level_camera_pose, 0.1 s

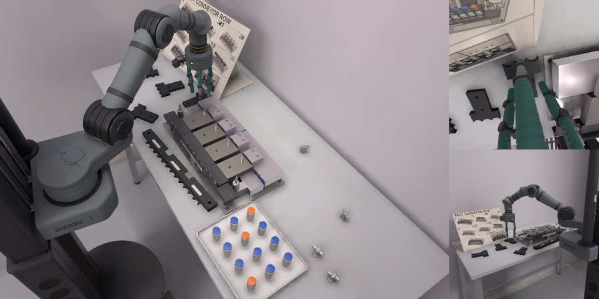R -83 883 1075, 0 100 0, 89 0 -45, 63. Base. Camera 1746, 1 75 66, 100 -1 0
R479721519500600500589500455063 B500500500

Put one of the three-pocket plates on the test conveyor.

R479724519500600500589500455063
